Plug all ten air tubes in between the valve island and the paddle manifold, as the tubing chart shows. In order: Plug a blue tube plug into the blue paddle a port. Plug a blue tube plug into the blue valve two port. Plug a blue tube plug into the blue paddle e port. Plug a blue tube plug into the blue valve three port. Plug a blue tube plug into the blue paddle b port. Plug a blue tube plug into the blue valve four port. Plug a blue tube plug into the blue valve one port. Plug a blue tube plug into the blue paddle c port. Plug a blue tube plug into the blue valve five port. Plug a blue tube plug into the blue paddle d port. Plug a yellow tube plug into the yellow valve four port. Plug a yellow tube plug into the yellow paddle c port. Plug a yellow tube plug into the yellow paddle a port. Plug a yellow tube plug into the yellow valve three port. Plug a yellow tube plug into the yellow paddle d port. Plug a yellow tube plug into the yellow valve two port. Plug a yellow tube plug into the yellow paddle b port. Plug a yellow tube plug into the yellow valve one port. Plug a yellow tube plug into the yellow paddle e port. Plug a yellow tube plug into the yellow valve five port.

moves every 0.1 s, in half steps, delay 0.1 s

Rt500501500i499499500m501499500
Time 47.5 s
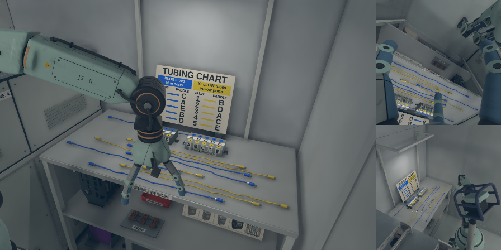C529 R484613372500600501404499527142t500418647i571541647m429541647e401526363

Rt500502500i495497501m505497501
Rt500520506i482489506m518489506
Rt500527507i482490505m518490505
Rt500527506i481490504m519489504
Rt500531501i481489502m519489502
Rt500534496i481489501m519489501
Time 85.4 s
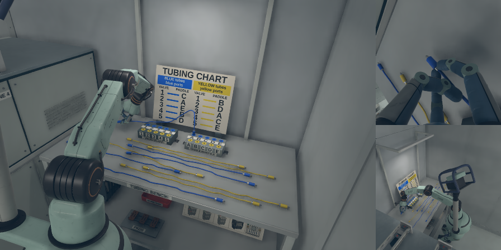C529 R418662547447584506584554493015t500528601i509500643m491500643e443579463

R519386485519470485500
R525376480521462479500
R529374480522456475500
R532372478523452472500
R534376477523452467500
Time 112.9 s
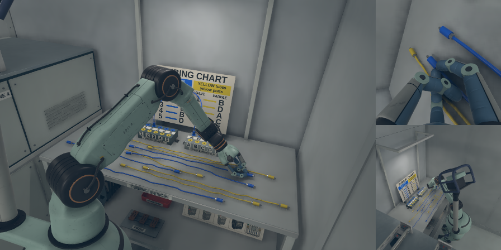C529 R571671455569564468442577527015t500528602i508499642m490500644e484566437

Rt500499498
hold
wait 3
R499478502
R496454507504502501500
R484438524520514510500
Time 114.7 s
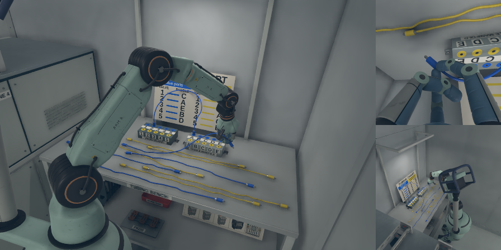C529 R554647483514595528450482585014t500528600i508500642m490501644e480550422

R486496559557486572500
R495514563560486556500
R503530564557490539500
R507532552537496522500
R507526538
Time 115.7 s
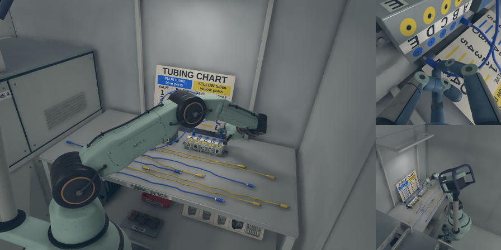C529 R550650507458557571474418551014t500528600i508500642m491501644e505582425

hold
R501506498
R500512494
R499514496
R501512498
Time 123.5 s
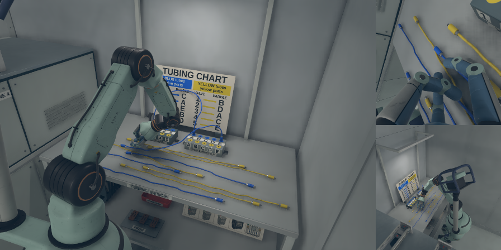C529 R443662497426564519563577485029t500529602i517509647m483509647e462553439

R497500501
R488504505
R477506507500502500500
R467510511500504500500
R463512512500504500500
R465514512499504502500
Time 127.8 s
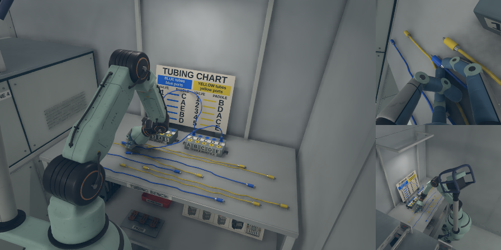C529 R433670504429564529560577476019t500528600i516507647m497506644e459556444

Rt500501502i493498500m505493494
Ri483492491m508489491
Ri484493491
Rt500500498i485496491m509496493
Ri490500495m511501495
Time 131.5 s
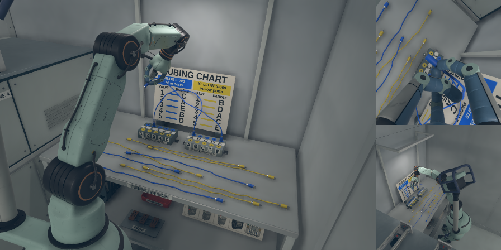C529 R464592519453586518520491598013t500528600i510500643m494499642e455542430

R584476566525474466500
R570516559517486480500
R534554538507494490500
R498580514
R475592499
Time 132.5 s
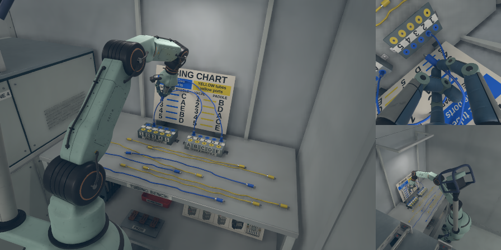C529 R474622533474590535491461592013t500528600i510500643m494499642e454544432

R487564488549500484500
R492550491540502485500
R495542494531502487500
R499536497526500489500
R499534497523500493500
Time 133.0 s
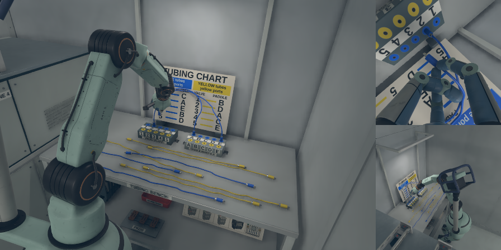C529 R472637531485575565485434573013t500528600i510500643m494499642e452539427

R498540499521500492500
R501544503519500493500
R503542505512500495500
R504536508
R501520504
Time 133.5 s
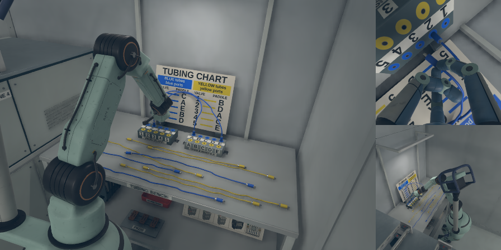C529 R472647531489563577481423561013t500528600i510500643m494499642e454543431

R499506502
hold
hold
R500500506
R498504512
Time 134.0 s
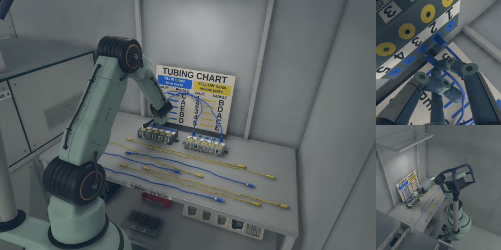C529 R472650532489563577481423561013t500528600i510500643m494499642e455544433

R497506510
R498508508
R501510504
R501510503
R500510500
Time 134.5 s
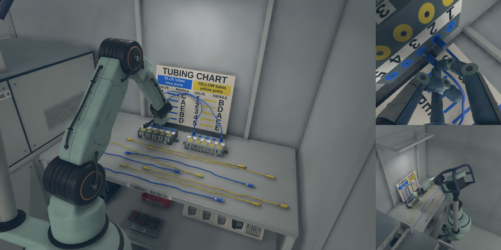C529 R472652534489563577481423561013t500528600i510500643m494499642e455546435

R499510497502500501500
R500508494504500501500
R502504488508500502500
R504502487510500503500
R504502487508500502500
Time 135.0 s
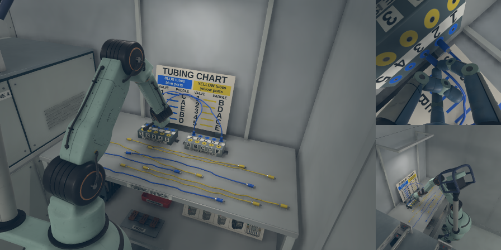C529 R472654533489560580482420557013t500528600i510501643m494500642e456547436

R502502492506500502500
hold
hold
hold
R501504498
R501510498
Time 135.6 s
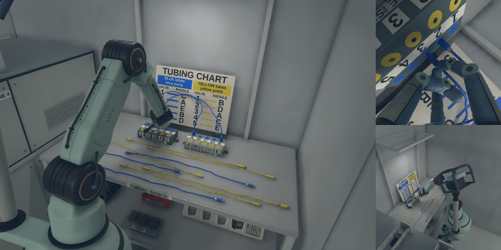C529 R473654531488556582483418554013t500528600i510501643m494500643e457547436

R501514498
R499520497
R499524497
R501522498t500501503
R502518501i487493492m516492488
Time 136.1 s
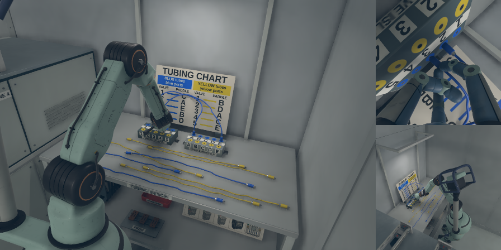C529 R473657531488556582483417554015t500528600i509506644m493504644e458549437

R500514500t500500499
R499510502i488492492
R501498504t500499498
R501486504
R501486504
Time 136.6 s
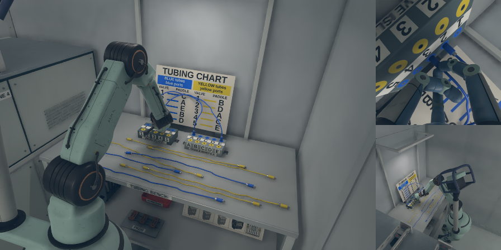C529 R473656531488556582483418554014t500528600i510503643m493501643e458549437

hold
hold
hold
Rt500501502i506504500m494504502
Ri507504499m492504500
Rt500500499
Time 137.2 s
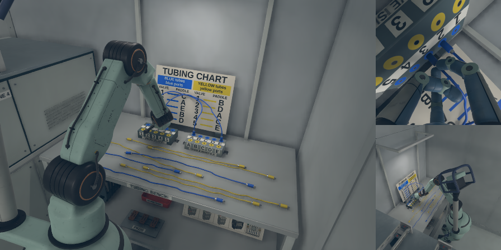C529 R473655532488557581483418555013t500528600i510499642m494498642e457548437

Ri510507502m491506502
Rt500499499i504507504m493507504
Ri500505504m496507504
Rt500500501i497503503
Ri497501502m500502502
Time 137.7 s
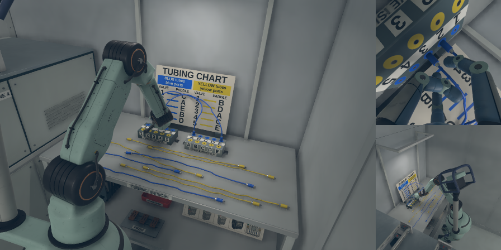C529 R473655532488557582483418554029t500528600i519508645m483507645e457548436

Rt500501501
Rt500501502
hold
Rt500500501
R501500498
R500496494
R500494485
R504494474
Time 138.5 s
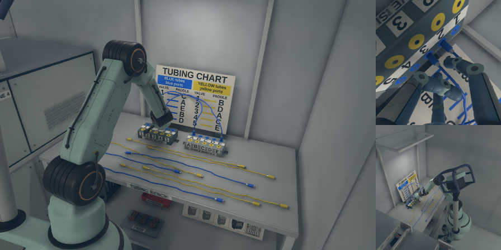C529 R473655531488557582483418555029t500528602i517509647m483509647e457547436

R506494460
R507492444
R508490433
R509492430
R512490428
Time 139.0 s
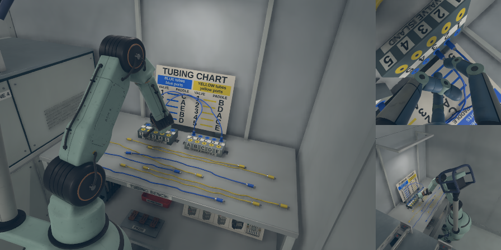C529 R475652518488557582482418554028t500528602i517509647m483509647e457542429

R520472429496498501500
R533460428492496500500
R558474428481490492500
R583494429469486486500
R593506437459482477500
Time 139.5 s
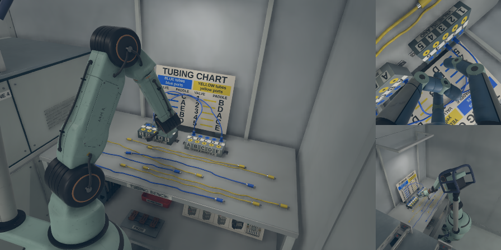C529 R485646496486565575476424561028t500528602i517509647m483509647e458534414

R589510444454480467500
R581508448454480459500
R576506450455480455500
R573506454457480457500
R574508456457480457500
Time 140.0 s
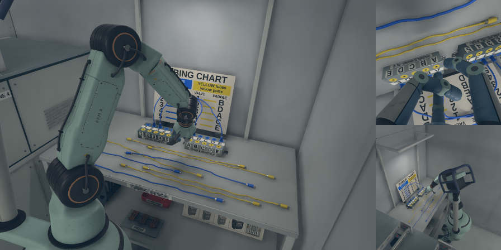C529 R505649481499589545448461576028t500528602i517509647m483509647e458533412

R572510457456478461500
R569508459455478463500
R572510457451480464500
R572510457446480464500
R577512455443480459500
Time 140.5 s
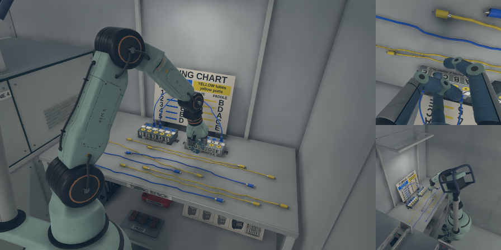C529 R525652467526596509427513567028t500528602i517509647m483509647e460536416

R580512451443482455500
R583514448449482455500
R586518445455480455500
R578524451469484463500
R567528460480488475500
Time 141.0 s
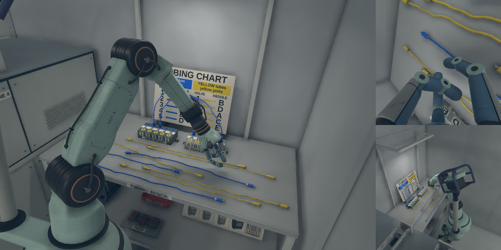C529 R550656450564572473435569532028t500528602i517509647m483509647e470547427

R549530471490494486500
R530528484
R514518494
R504506499
hold
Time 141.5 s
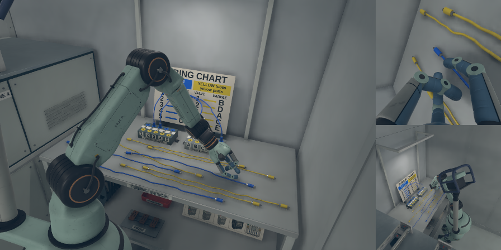C529 R560662444570565471440576525028t500528602i517509647m483509647e476552429

hold
R512504495
R524508491
R531512487
R534516485499500497500
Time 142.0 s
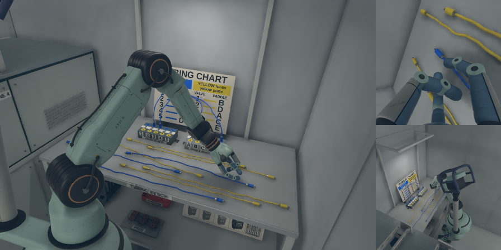C529 R563663443570565471440576525028t500528602i517509647m483509647e477553429

R529520488
R524522491
R514522494
R508522496
R505520497
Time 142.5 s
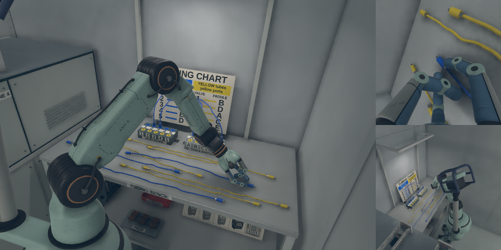C529 R570668440571564470441577524028t500528602i517509647m483509647e483558430

R503516499
R500508500
R500504500i500503501m500503500
Ri500505501m501505500
Ri501507502m501508501
Ri490500500m510500500
Ri484494492m515495494
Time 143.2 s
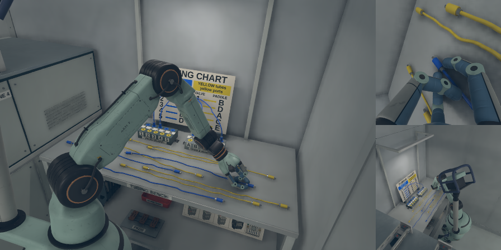C529 R570671440571564470441577524027t500528602i516508646m484508646e485560430

Ri485494492m513494494
Ri492497496m507499497
Ri494501498m506502498
hold
hold
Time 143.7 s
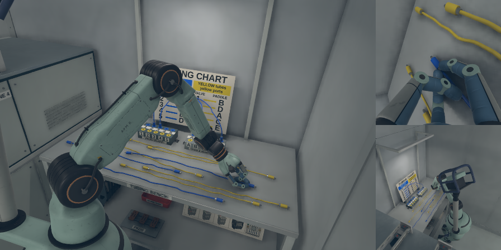C529 R570671440571564470441577524017t500528602i509505644m490506645e485560431

hold
hold
hold
Rt500500498i485491490m515491490
hold
Ri485492490
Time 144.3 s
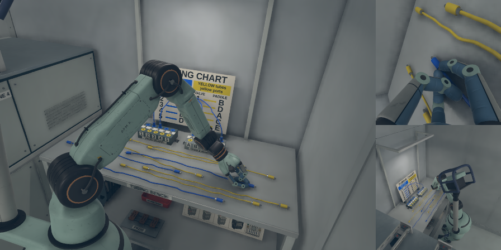C529 R570671440571564470441577524016t500528601i509503644m490503644e485560431

Ri486498492m514498492
Rt500500501i487500493m514500493
Rt500500502
Rm513500494
hold
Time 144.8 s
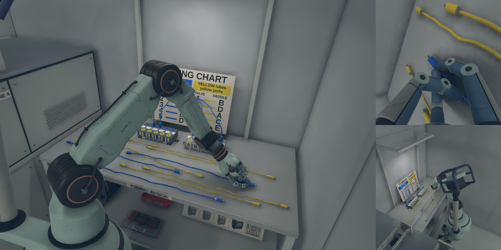C529 R570671440571564470441577524015t500528602i509500643m491501643e485560431

hold
hold
R497478503
R491454510502502501500
R470442530509508505500
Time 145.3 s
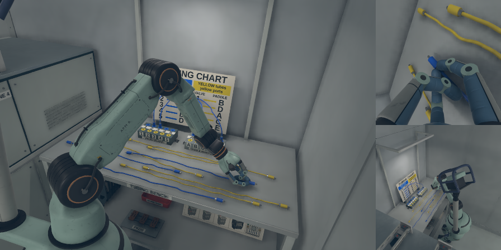C529 R570668441571564470441577525015t500528602i509500643m491501643e484559430

R444440552519514512500
R424450564536518526500
R410462568551518537500
R408468566562518538500
R414472561562520536500
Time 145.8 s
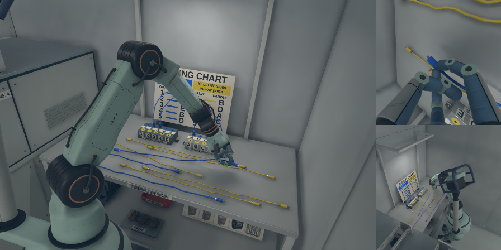C529 R548655458549586489433546558015t500528603i509500643m491501643e468542422

R424472564556522536500
R429474566548524540500
R436478572543526551500
R445480577539522564500
R458486588541514576500
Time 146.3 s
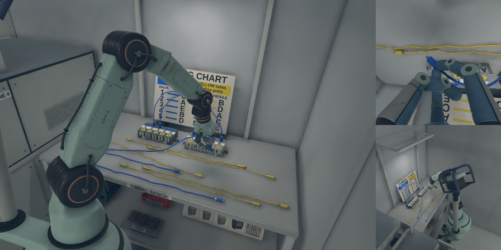C529 R529649475516597519441494581015t500528602i509500643m491501643e464538417

R471490594549508578500
R483496602557502572500
R495504605563500561500
R506514596554502542500
R514520582543504524500
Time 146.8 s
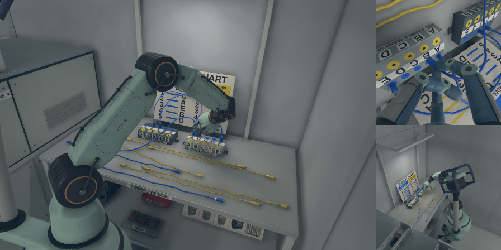C529 R522647503462571560469429564015t500528602i509500643m491501643e483553424

R513522560526502512500
R510520541
R506512523
R502504507
hold
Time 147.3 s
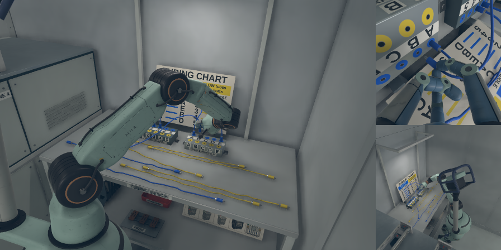C529 R524650516458558570476419553015t500528602i509500643m491501643e491566430

hold
hold
hold
hold
R501502496502500501500
R502504492503500499500
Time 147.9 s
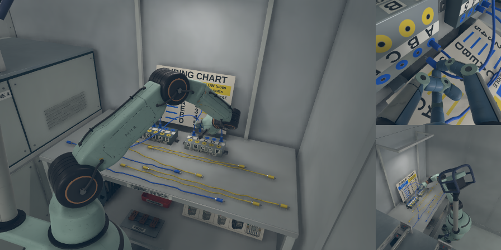C529 R524650515458558570476418553015t500528603i509500643m491501643e491566430

R504508493
R504510495503500499500
R501512496
R501510498
R500510500
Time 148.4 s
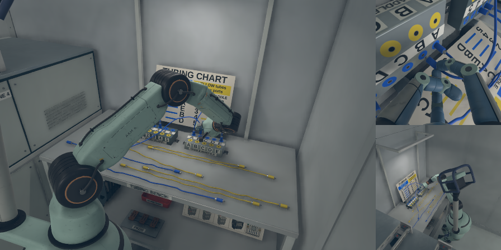C529 R525653514459557571475418551015t500528602i509500643m491501643e492567430

R500510500
R501508498
R501504496
hold
hold
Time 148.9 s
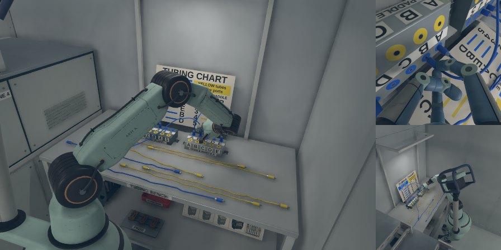C529 R525654513459557571475418551015t500528603i509500643m491502644e492568430

hold
hold
R502504501
R501506503
R502510501
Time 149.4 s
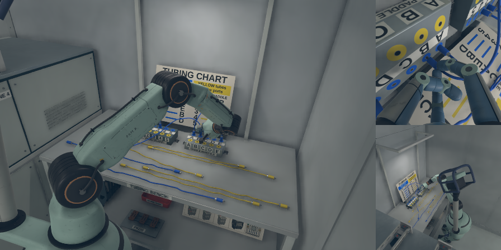C529 R525655513459557571475418551015t500528602i509501643m491502644e493568430

R502514501
R503516499
R501520498
R500520500
R499516502
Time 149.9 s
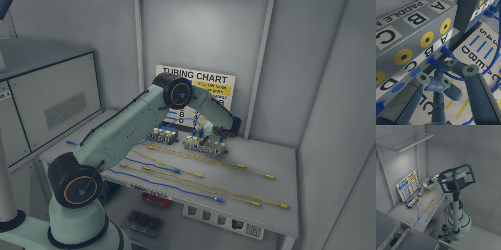C529 R526657513459556572475417551017t500528603i509505643m491506644e493570430

R499512502
R499510502
R499498504
R498488506
R498488506
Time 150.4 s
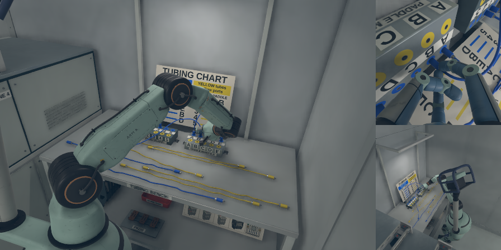C529 R526657514459557571475418551015t500528602i509502643m491503644e493569430

hold
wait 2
Ri507504499m493504499
Rt500500498i507505499
Rm493505499
Ri510507502m491506501
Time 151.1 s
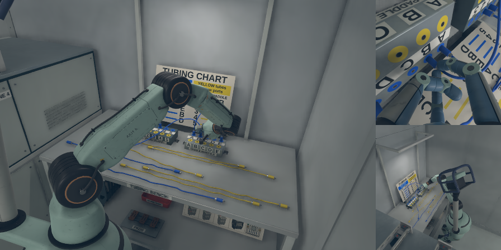C529 R525655514459557571475418551021t500528601i513502641m487504642e493569430

Ri505506504m496505503
Ri502504504m499503503
Rt500500501i498502503m502502503
Ri498501502
Rt500500502i498501501
